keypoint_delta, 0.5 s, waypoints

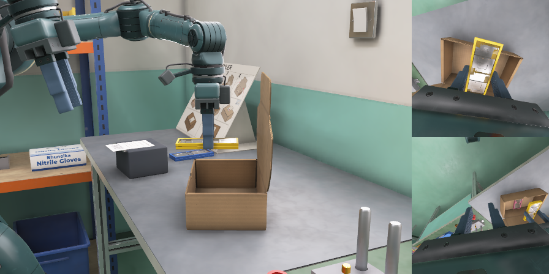R -209 93 660, 27 96 1, 1 -2 100, 36. L 3 209 889, 0 100 -1, 4 1 100, 49. Base. Camera 358, 0 22 97, 100 1 0

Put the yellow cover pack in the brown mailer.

R501499500500500504500500495 L530550499499499489501501515
